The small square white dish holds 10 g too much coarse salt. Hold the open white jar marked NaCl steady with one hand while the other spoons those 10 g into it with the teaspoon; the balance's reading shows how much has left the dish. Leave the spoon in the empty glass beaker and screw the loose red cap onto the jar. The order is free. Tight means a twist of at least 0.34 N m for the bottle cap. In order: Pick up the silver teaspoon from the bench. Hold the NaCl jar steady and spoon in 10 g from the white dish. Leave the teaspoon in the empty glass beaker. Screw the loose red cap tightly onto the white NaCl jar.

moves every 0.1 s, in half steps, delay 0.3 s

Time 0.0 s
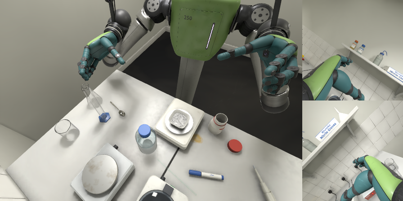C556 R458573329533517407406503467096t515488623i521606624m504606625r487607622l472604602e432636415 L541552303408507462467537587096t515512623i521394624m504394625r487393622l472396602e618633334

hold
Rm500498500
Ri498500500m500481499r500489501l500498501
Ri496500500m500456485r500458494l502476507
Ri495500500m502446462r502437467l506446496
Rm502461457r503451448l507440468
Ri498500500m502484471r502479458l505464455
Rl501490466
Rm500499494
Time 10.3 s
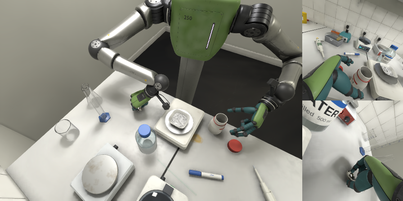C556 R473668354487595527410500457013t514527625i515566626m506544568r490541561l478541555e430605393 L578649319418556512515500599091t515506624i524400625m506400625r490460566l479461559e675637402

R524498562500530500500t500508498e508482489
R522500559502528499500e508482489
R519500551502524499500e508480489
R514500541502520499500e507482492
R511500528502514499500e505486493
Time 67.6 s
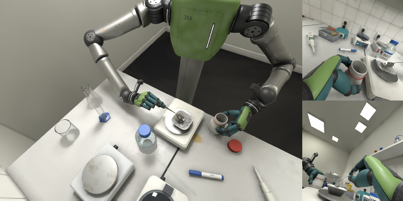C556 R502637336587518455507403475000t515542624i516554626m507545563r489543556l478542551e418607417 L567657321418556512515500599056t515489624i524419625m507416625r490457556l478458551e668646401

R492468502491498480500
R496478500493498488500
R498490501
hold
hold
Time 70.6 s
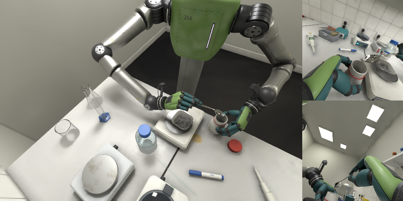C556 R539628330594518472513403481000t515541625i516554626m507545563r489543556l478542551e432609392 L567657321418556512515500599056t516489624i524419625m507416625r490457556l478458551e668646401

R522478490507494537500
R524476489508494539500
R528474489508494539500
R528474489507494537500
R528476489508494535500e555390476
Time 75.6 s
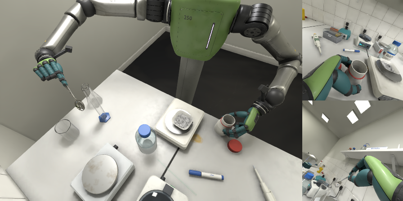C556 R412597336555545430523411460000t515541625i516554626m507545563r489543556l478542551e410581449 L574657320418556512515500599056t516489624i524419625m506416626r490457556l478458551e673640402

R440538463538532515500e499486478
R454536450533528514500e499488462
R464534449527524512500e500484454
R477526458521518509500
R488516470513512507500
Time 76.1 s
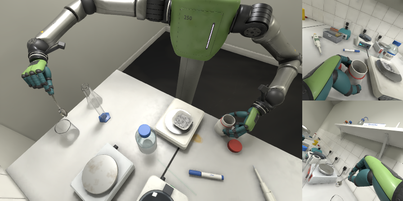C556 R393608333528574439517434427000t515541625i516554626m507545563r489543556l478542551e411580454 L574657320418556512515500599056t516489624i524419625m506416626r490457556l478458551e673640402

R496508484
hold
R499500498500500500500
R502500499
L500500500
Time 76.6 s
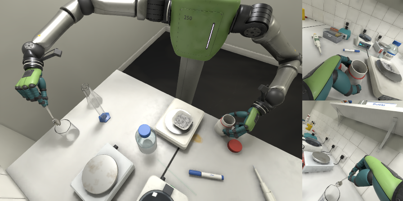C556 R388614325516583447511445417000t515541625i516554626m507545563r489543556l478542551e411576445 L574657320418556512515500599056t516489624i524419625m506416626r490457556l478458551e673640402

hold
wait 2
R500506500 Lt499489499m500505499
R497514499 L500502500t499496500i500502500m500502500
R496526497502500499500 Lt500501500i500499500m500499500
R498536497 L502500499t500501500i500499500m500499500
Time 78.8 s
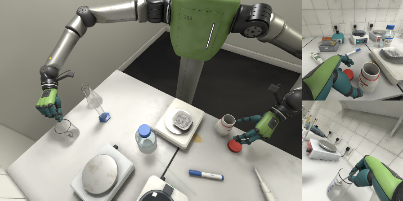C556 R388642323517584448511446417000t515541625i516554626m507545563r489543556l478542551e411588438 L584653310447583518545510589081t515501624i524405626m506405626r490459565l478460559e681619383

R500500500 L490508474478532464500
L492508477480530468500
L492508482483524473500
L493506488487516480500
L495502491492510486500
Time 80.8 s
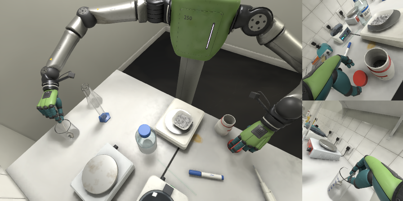C556 R388643323517583448511446417001t515536625i516559626m507545564r489542557l478541552e411589437 L583657299500600500582499557067t515493625i524411626m506410625r490460566l479461559e669623362

Rt500490500m500499504r501498504l501500502
Rl501500502
Rt499497500m500501502r500500502
Rt499499500r500500502
Rt499501500
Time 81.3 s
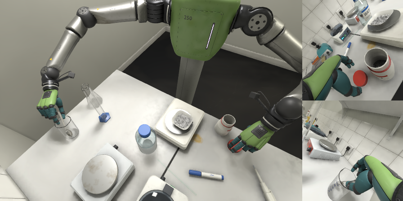C556 R388643323517584448511446417020t515521624i515570626m507542572r490540563l478540558e411589437 L583657299500600500582499557070t515496625i524410626m506411625r490460567l478461560e669623362

R500498500m499501501
R498498501t500502500 L500504500
R497496504t500502500m500501501 L500510500
R497496506t500502500 L501516502
R498494508t500502500 L501520502
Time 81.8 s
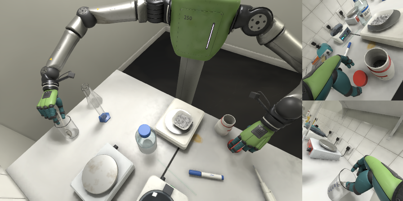C556 R388643323517584448511446417021t515521624i515571626m506543573r491540566l479540559e411589437 L583657299500600500582499557070t515496625i524410626m506411625r490460567l478461560e669623362

R497490511 L502522499499500503500
R495486512503500501500 L500522500
R496480514505500502500 L501520502
R496470514505500502500 L500520500
R494460515508500502500 L500520500
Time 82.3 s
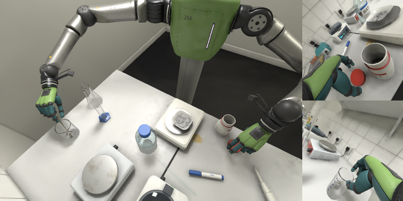C556 R387641325517584448511446417019t515524624i515571626m506544574r491540566l479540559e410588439 L583662299499600500582500557070t515496625i524410626m506411625r490460567l478461560e670624363

R493452513509500504500 L500518500
R495444512511500503500 L500512500
R496442509511500503500 L500506500
R498452505508500502500e501484506
R499466503505500502500e500496504 L500502500
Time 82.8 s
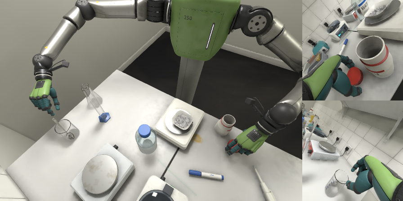C556 R386631329514587454512452413018t515524624i515571626m506544574r491540566l479540559e410582443 L583667299499600500582500557070t515496625i524410626m506411625r490460567l478461560e670625364

R499484503
hold
hold
hold
Rt500499500i500501500m500500501
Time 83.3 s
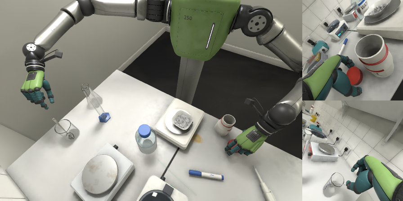C556 R385622330513590459513457411018t515524624i515571626m506544574r491540566l479540559e411578445 L583668299499600500582500557070t515496625i524410626m506411625r490460567l478461560e669626364

Rt500492502i501510502m499501512
Rt500479502i502521501m498513534
Rt500470499i505528499m498542546
Rt500474497i508524497m500553536
Rt500484497m502546514
Rm502525501
Rm501511499
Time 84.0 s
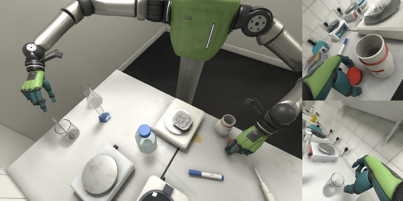C556 R385622330513590459513457411057t515504626i517592627m504558611r491540566l479540559e411578445 L583668299499600500582500557070t515496625i524410626m506411625r490460567l478461560e669626364

hold
R504498495500498500500t500504501i500495500m500494500 Lt500496500i500504500m500505500
R516496488500496496500m500495500
R534492479498494492500t500506501i500497500m500495500 Lt500496500i500504500m500505500
R552486466496492489500m500498500 Lt500496500i500504500m500505500
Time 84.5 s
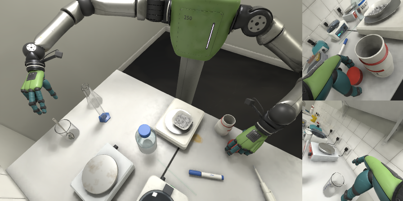C556 R385622330513590459513457411096t515488623i524604625m506606625r491540566l479540559e411578445 L583668299499600500582500557070t515496625i524410626m506411625r490460567l478461560e669626364

R570480454494488485500t500502500i500504498 Lt500496500i500504500m500505500
R584476446495486482500 Lt500496500i500505500m500505500
R594474443495486480500t500505501i500506498m500497500 Lt500496500i500505500m500505500
R598472445495488480500t500499500i501507498m500499500 Lt500496500i500505500m500505500
R601472451496488481500t500499500i501504498 Lt500501500i500505500m500499500
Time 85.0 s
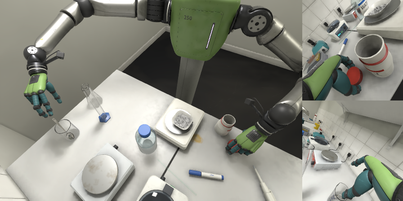C556 R396619323523587457515454413087t515495624i523595627m506600625r491540566l479540559e411577440 L583668299499600500582500557057t515490625i524417626m506419625r490460567l478461560e669626364

R604470456498488480500m500501500 Lt500500499i500501500m501500500
R607472461500488479500 Lt500490499i500503499m500504499r500500498l501500499
R609476469501488481500i500503498e510488465 Lt501480498i499507499m500509498r500500497l501500497
R608478476501488481500i500504498 Lt502475496i499511498m499512497r500500497
R612478483503488480500t500502500i500508498m500499500 Lt502477496r500500497l501500497
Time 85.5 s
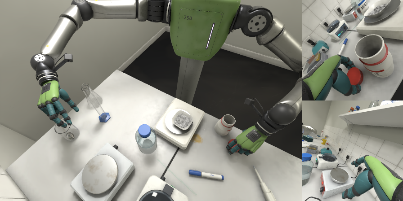C556 R424611309544580459516448416087t515495625i523596627m506598625r491540566l479540559e412576430 L583668299499600500582500557053t515489624i524422626m506421625r490460567l478461560e669626364

R614482491505488481500t500508501i500505498m500497500r500501499l500500499 Lt502476496i499513498m500513497r500500497
R616488499505488481500t500513502i500501500m500494501r500500497l500500497 Lr500500497l500500498
R615494504505490481500t500497499i500501499m500502500r500500501l500500501 L500498500r500500497l500500498
R616500511507490480500t500492499i500499499l500500501 L500492500
R614504516509492479500i501502499 L500484500r500499497l500499498
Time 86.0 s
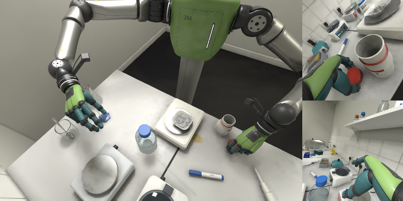C556 R455605304561572467517447417086t515498625i523600626m506597625r491540565l479540559e415574422 L583668299499600500582500557048t515486624i524422625m506423625r490460562l479461556e669626364

R615512521509492479500i501504498m500501500 L500474500
R612518524511494478500 L498458501
R611524527512496480500 L499444503500498500500i498512498r500499498l500499498
R608530529515498482500 L498434505501494497500
R611536530518500483500 L498426505501494497500
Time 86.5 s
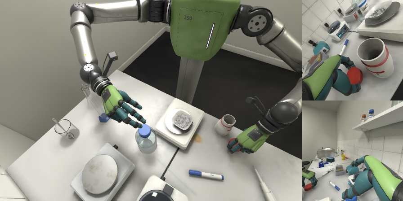C556 R487605307576561478514451414089t515494625i524597627m506599625r491540566l479540559e416576416 L583665299499600500582500557048t515486624i524423625m506423625r490459558l479460553e670625364

R606542525519504485500 L495424507500494500500r499498499
R606550525522506486500 L493422516500492500500
R602554523525508488500 L489430525500492500500
R601560521526510490500 L485436534500492500500
R598562519527512492500 L481450543500492500500
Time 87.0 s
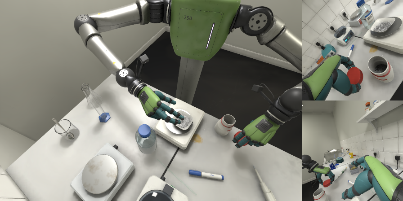C556 R517613315586550486507462408089t515494625i524597627m506599625r491540566l479540559e420586407 L582646301500600500580500560048t515486624i524423625m506423625r490458556l478459551e670619360

R591560515529514495500 L477464549500492500500
R581556514527516499500e550540447 L477478549500492500500
R575554515526518501500e552534450 L479488544500492500500
R562548516524516502500e550530458 L483494535
R549540514520514503500e543522467 L489498525503498501500
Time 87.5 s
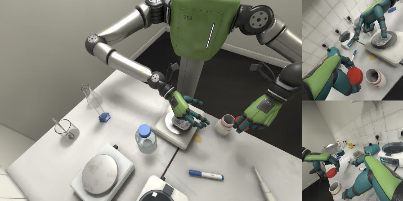C556 R543628320589545490495487401089t515494625i524597627m506599625r491540566l479540559e430601393 L578631311500600500575500567048t515486624i524423625m506423625r490457556l478459551e669616356

R535530510514510504500 L493500513
R525520507509508504500
R514510504505504502500
R505504502
hold
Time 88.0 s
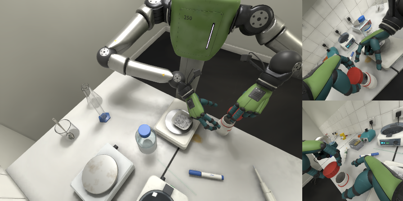C556 R559640324587548487482506402089t515494625i524597627m506599625r491540566l479540559e442608382 L574630319500600500572500570048t515486624i524423625m506423625r490457556l478459551e667617354

hold
hold
R504502500t500504500i500502499m500496500
R510506497i500502499 Lt501476495
R519514496i500503498
R523520496500502500500t500501500i500504498
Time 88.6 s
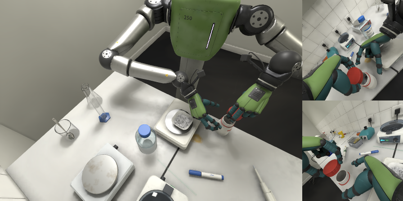C556 R560642324586549487480509402089t515494625i524597627m506599625r491540566l479540559e444609381 L574630319500600500572500570048t515486624i524423625m506423625r490457556l478459551e667617354

R527522494i500504498
R530522492i500505498
R528526493t500505500i500506498m500497500r500500499e527516487
R525526495t500501500i501507498m500499500r499500500e525516491
R519524496t500499500i501504498
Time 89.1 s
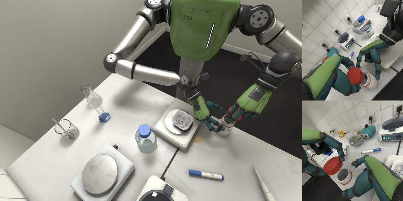C556 R565646323586549486480509402082t515498625i523595627m506595625r491540566l479540559e449614379 L574630319500600500572500570048t515486624i524423625m506423625r490457556l478459551e667617354

R514524497m500501500
R511524496m500501500
R511522496i500503498
R507516496i500504498
R504510500t500502500i500507498m500499500
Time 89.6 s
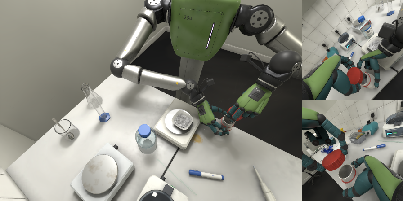C556 R572652321586549486479509403081t515499625i523596627m506594625r490540566l478540559e455619377 L574630319500600500572500570048t515486624i524423625m506423625r490457556l478459551e666617354

Rt501512501i500503499m500494500r500501498l501500499
Rt501521501i500497501m500490500r500500497l501500497
Rt500496499i501502498m500502500r500500501l500499501
Rr500500502
Ri500503498l500500502
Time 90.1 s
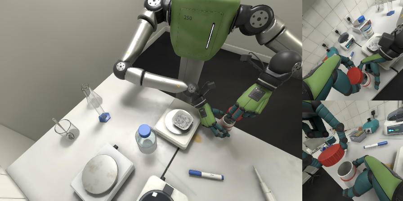C556 R573656321586549486479509403077t515502625i523597627m506593625r490540566l479540559e457623377 L574630319500600500572500570048t515486624i524423625m506423625r490457556l478459551e667617354

Rt500497500i500501500
Rt500499500i500497500
Rt500506500i500495500m500495500
Rt500505500
Rt500505500i500496500m500495500
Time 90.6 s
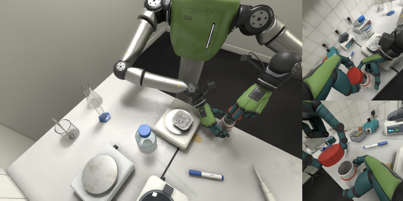C556 R573656321586549486479509403082t515499624i524598625m506594625r490540566l478539560e457623377 L574630319500600500572500570048t515486624i524423625m506423625r490457556l478459551e667617354

Rt500505500i500496500m500495500
Ri500496500m500495500
Rt500504500i500496500m500495500
Rt500504500i500496500m500501500
Rt500504500i500496500
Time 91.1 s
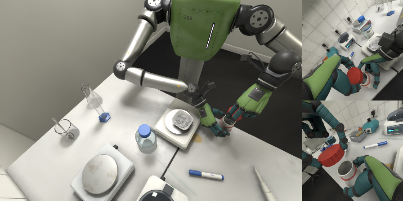C556 R573656321586549486479509403069t515506624i524591626m506588625r490540566l478539560e457623377 L574630319500600500572500570048t515486624i524423625m506423625r490457556l478459551e667617354

Rt500504500i500495500
Rt500499500i500495500
Ri500495500
Rt500503500i500499500m500498500
Rt501516498i500494499m500493499r500500498l500500498
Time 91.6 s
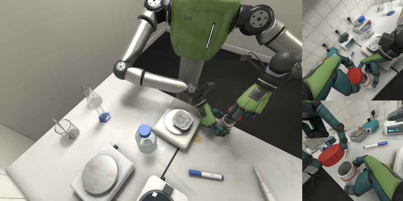C556 R573656321586549486479509403059t515511624i524584625m506587625r490540566l478539560e457623377 L574630319500600500572500570048t515486624i524423625m506423625r490457556l478459551e667617354

Rt502526496i499489499m500488498r500500497l501500497 Lt500476496
Rt502528494i499486498m500487497r500500497
Rt502529494i498483498m500484497r500500497l501501497
Rr500500497
Rr500500497l500500498
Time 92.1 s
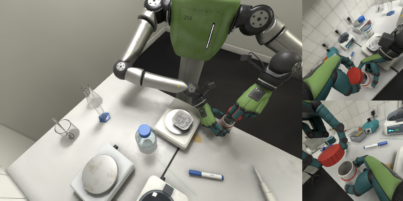C556 R573656321586549486479509403055t515514624i524581625m506585625r490540565l478539558e457623377 L574630319500600500572500570048t515486624i524423625m506423625r490457556l478459551e667617354

Ri499485498r500500497l500500498
L500502500
Rr500501497l500501498 L498508501
L497516504
L496526505
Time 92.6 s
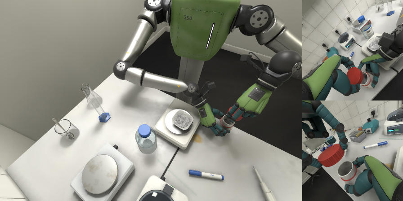C556 R573656321586549486479509403053t515514624i524580625m506584625r490540560l479540554e457623377 L574630319500600500572500570048t514486624i524423625m506423625r490457556l478459551e667617354

Rr500501499l500501499 L495532503
L497534502t503476495i498512498
L497530502
Rr500501499l500500499 L498520501
L500510500
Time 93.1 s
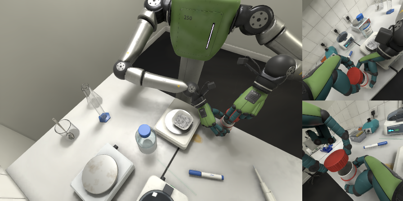C556 R573656321586549486479509403053t515514624i524580625m506584625r490541557l478541552e457623377 L573635320500600500572500570048t514486624i524423625m506423625r490457556l478459551e667619356

L500504500
hold
hold
hold
L500502500
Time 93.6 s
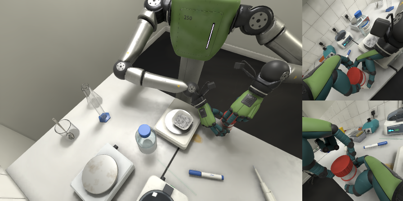C556 R573656321586549486479509403053t515514624i524580625m506584625r490542556l478542551e457623377 L573640320500600500572500570048t515486624i523423625m506423625r490457556l478459551e668620358

L501504502
L501508502
L500510500
L500510500
L500510500
L500514500
